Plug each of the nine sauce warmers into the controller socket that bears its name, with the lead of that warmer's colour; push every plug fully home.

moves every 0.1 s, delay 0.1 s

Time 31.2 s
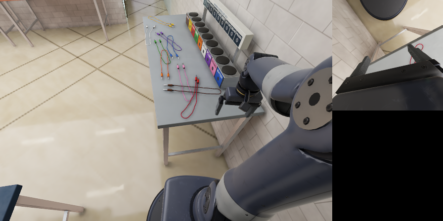C553 R568621340500600500400500510110e545521270 E506553

hold
R500498500
R500492500e500492500
R500484499e500483500
R501477499e500478499
R501473500e499478498
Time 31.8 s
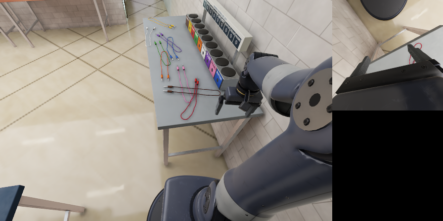C553 R567621339500600500400500510110e545522269 E506553

R500475500e500479499
R500478500e500479500
R500479500e500479500
R501479500e500479500
R500480499e500480500
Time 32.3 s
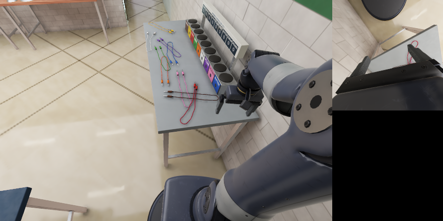C553 R567619340500600500400500510110e545522269 E506553

R500480499e500480500
R500482500e500480501
R501488500e501482504
hold
hold
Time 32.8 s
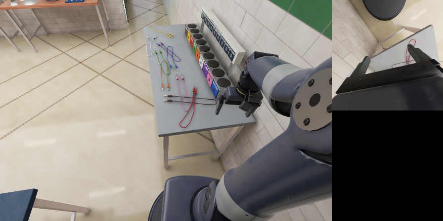C553 R568621340500600500400500510110e545521269 E506553

hold
hold
hold
B501502499
B504509494
B509522486
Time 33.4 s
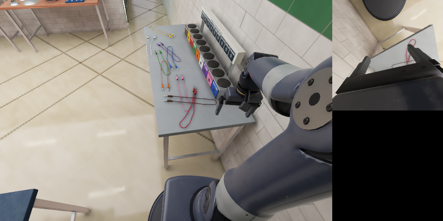C553 R567621340500600500400500510110e544521270 E506553

B514535477
B519545470
B522551466
B523554465
B522554465
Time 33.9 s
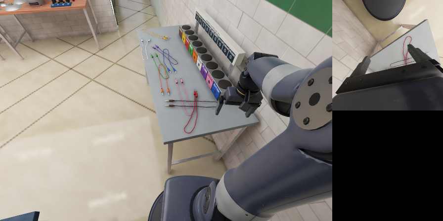C553 R568621340500600500400500510110e545521270 E506553

B520548469
B516538475
B512527482
B506514490
hold
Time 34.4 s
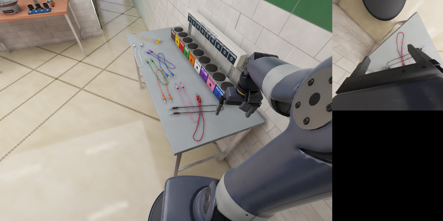C553 R568621339500600499400501510110e545521269 E506553

B500500499
B500501499
B501503499
B501504498
B502505497
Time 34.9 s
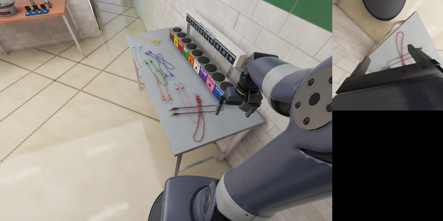C553 R568621340500600500400500510110e545521270 E506553

B502506496
B502506496
B503506496
B503507496
B503508495
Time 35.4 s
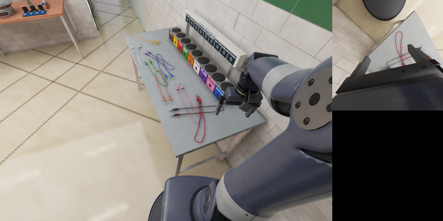C553 R568621340500600500400500510110e544521270 E506553

B503508495
B504508494
B504509494
B504510494
B503510494
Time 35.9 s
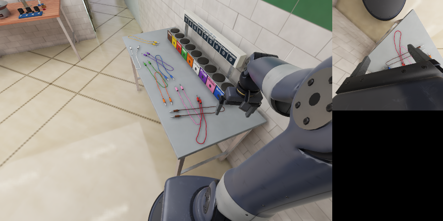C553 R568621340500600500400500510110e544521270 E506553

B504510493
B504510493
B504510494
B504510494
B504510493
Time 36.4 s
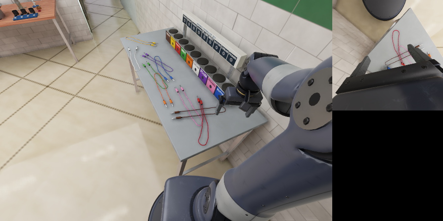C553 R568621340500600500400500510110e545521269 E506553

B504510493
B503509494
B503509495
B503508495
B504508495
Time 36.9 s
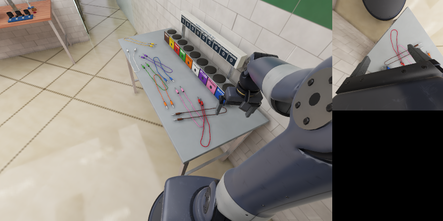C553 R568621340500600500400500510110e545521270 E506553

B503508495
B503507495
B502506496
B502505496
B502505497
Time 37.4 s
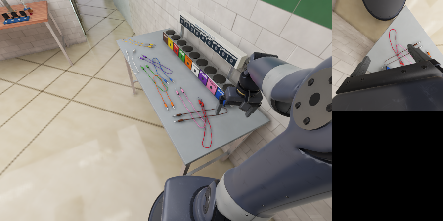C553 R568621340500600500400500510110e545521269 E506553

B502504497
B501503498
B501502499
hold
hold
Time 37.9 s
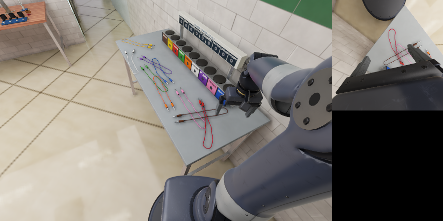C553 R568621340500600500400500510110e545521270 E506553

hold
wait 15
E502500
E517503
E544507
E578512
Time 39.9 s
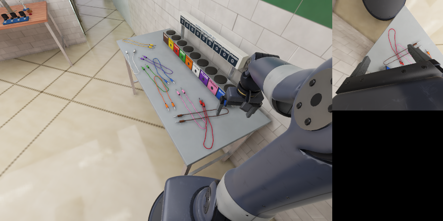C553 R569621338500600500401500511110e545521269 E507553

E608517
E629520
E637522
E630520
E608517
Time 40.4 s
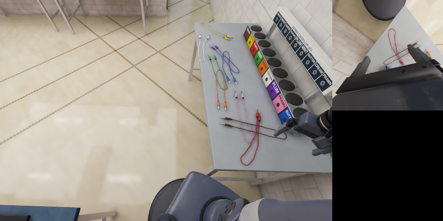C558 R615620288500600499422500562110e558519241 E538558

E576512
hold
hold
hold
hold
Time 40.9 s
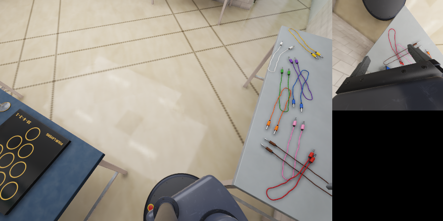C562 R627619240500600499452500588110e556518220 E562562

hold
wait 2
E495499
E475497
E444494
E409490
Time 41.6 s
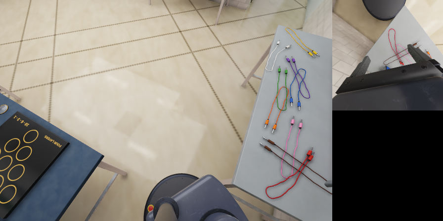C562 R626619246500600499448500585110e557518222 E559562

E381487
E362484
E357484
E366485
E386487
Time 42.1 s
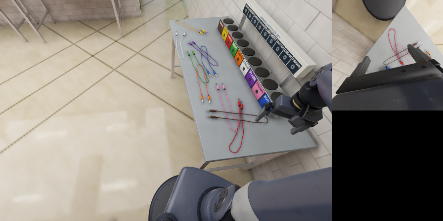C558 R593620320500600500406500535110e553520258 E521557

E417490
hold
hold
hold
hold
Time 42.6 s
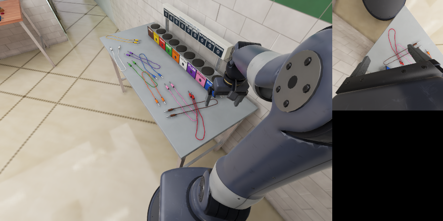C555 R557621346500600500400500500110e541520274 E500555

hold
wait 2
B500501499
B499504494
B497509485
B494515475
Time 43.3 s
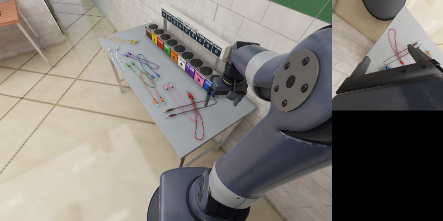C555 R557621346500600500400500500110e541520274 E500555

B492521466
B491526458
B491531450
B489536441
B488539436
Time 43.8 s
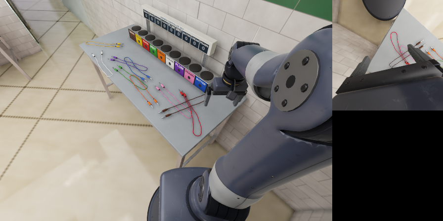C555 R557621346500600500400500500110e542520275 E500555

B487544430
B487546427
B486548423
B486549421
B486550419
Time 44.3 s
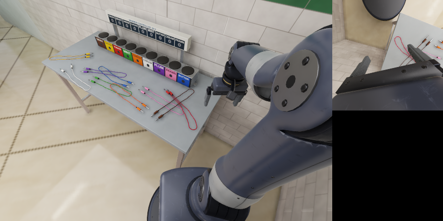C555 R557621346500600500400500500110e543520275 E500555

B486550419
B486548422
B486547424
B486546426
B487543431
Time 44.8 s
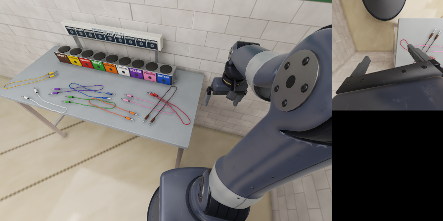C555 R557621346500600500400500500110e543520275 E500555

B488538437
B489535443
B491531451
B492525459
B493519468
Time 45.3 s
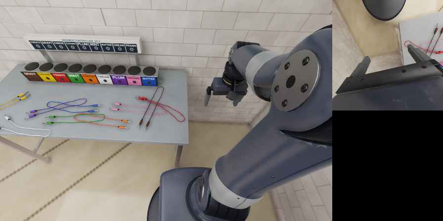C555 R557620346500600500400500500110e542520274 E500555

B495514477
B497509486
hold
B501504499
B502509500
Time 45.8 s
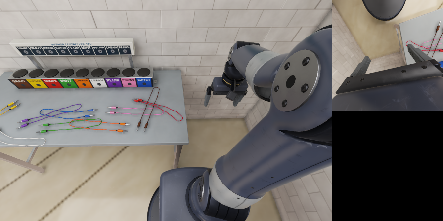C555 R557621346500600500400500500110e541520274 E500555

B503515500
B504521501
B505527500
B506532500
B507536500
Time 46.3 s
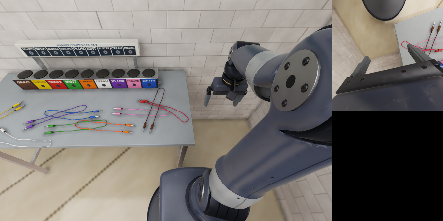C555 R557621346500600500400500500110e543520274 E500555

B508541500
B509546499
B510551499
B510554500
B511558500
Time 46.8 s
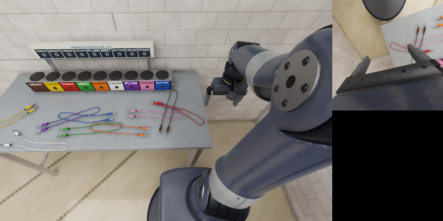C555 R557621346500600500400500500110e544520274 E500555

B512562500
B513565500
B513566500
B513569499
B513570499
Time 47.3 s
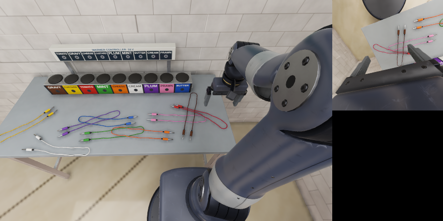C555 R557621346500600500400500500110e545520274 E500555

B514571500
B514573500
B514572500
B514573500
B514572500
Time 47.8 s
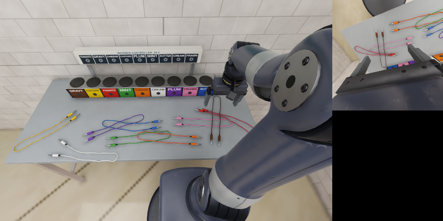C555 R557621346500600500400500500110e545520274 E500555

B513569499
B513567499
B513565500
B512563500
B511560500
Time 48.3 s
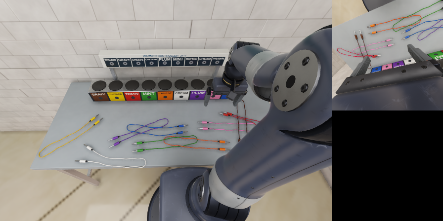C555 R557621346501600500400501500110e545520273 E500555

B511558500
B510552500
B510549499
B509545499
B508541500
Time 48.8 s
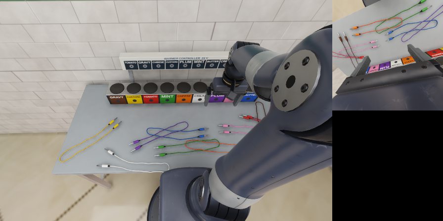C555 R557621346500600500400500500110e544520274 E500555

B507535500
B506530500
B504524500
B503519500
B503514500
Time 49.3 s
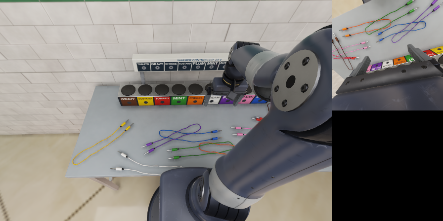C555 R557621346501600500400501500110e542520274 E500555

B502508500
hold
hold
hold
hold
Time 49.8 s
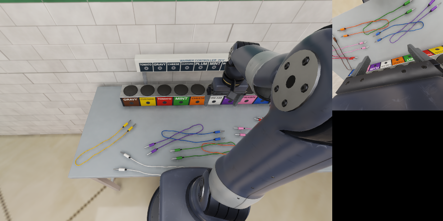C555 R557621346500600500400500500110e541520274 E500555

R513505504501495500460
R529512509502490500460
R544519514504486500460
R553522517505482501460
R560525519505479501460
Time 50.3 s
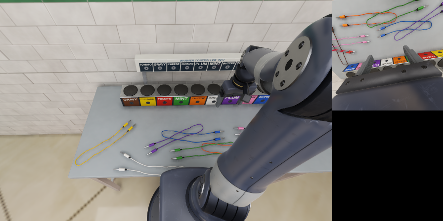C555 R571627351499600504401500483083e545521280 E500555

R560525519505479501460
R559525518505480501460
R560525518505479501467
R560525519505479502500
R559526519505479502500
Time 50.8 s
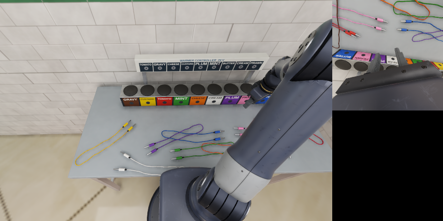C555 R603640361493599511415499447038e563530298 E500555

R557528517505479502500
R554532516504479502500
R550538515503479502500
R547544515502478502500
R541548512501479501500
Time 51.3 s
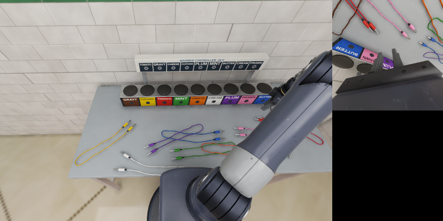C555 R632659370482598512443500418028e588552312 E500555

R535549509501480500500
R525541507501484499500
R517531505500489499500
R507514503500495499500
R501504500
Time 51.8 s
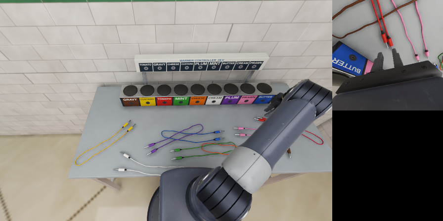C555 R647680374478597507469499405028e603581321 E500555

hold
hold
R499499500500500500500
hold
R495503499500499500482
R488508498
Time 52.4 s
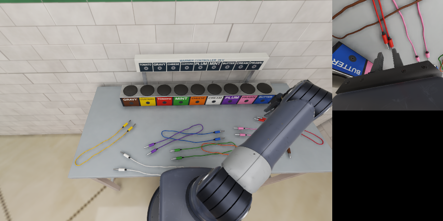C555 R647681374479597507469500405028e603583321 E500555

R480513498500498500500
R475517498500497500500
R479519499501497500500
R488518499
R495515499
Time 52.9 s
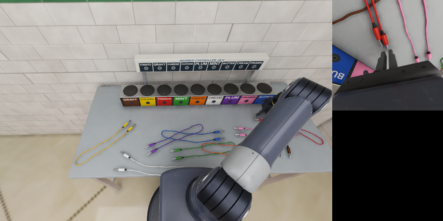C555 R638689373478597506473500404009e601581323 E500555

R498510499
R499505499
hold
hold
R500499500500500500491
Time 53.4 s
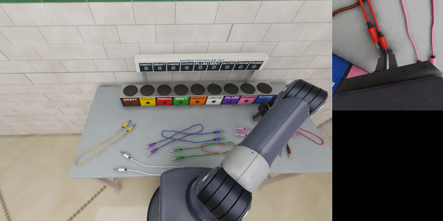C555 R636694373478597506474500404009e601583324 E500555

hold
hold
hold
R499499498
R498499494
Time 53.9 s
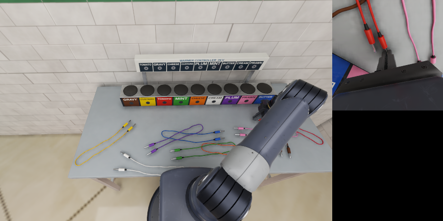C555 R637694373478597506474500404005e601584324 E500555

R497499489
R496499486
R496499487500500500524
R497499492
hold
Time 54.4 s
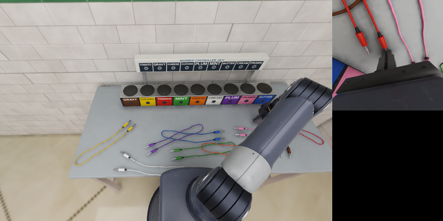C555 R635694368478597506474500404013e601579322 E500555

hold
hold
hold
R501499499
R507499498
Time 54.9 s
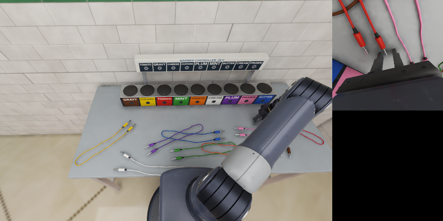C555 R635694368478597506474500404029e601579322 E500555

R514499496
R519499494
R521499493
R516501495
R509502497
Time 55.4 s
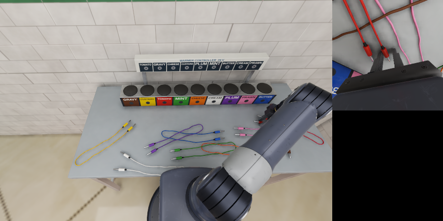C555 R644694365478597506474500404029e604583320 E500555

R504501498
hold
R500501499
hold
R500501499500500500472
hold
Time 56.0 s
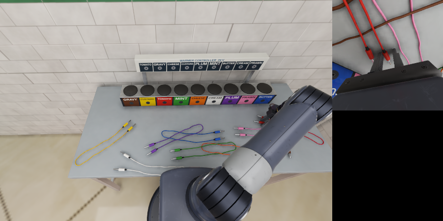C555 R645694365478597506473500404028e606585319 E500555

hold
hold
hold
hold
R498486500
R498470500
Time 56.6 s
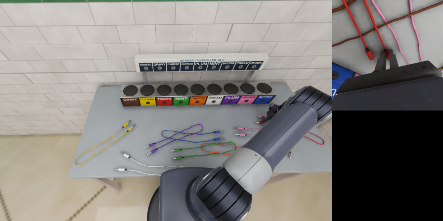C555 R645694365478597506473500404012e606585319 E500555

R499451500500500501500
R498440500500499503500
R494435498501499503500
R489434497501500503500
R479438494501500503500
